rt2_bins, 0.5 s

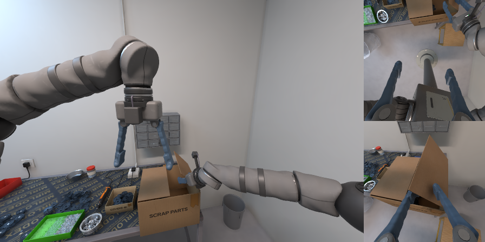R 661 149 295, 59 53 -60, 70 -71 5, 50. L 367 196 553, 0 0 -100, 17 -99 0, 124. Camera 110 24 730, 94 25 -21, 26 -97 0

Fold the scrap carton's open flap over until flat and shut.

0 124 143 107 77 97 170 153 128 128 128 128 128 128 0
